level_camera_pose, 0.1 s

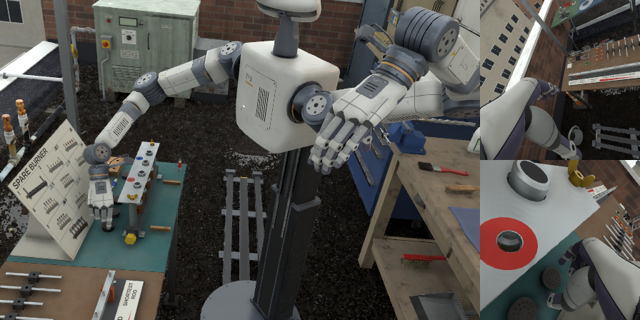R -350 943 1110, 0 100 0, 33 0 -95, 35, tips 15 12 124, 15 81 126, 6 43 74, -10 40 66, -21 39 60. L 205 337 612, 0 100 0, 84 0 54, 96, tips 15 12 123, 21 -106 124, 4 -106 125, -13 -107 122, -28 -104 102. Base. Camera 1832, 5 52 86, 99 -10 0
R413736527500600500533500405035t500500500i500500500m500500500r500500500l500500500 L551584403500600500584500554096t500500500i500500500m500500500r500500500l500500500 B500500500

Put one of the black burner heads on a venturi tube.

R413739527500600500533500405032t500504500i500496500m499500500
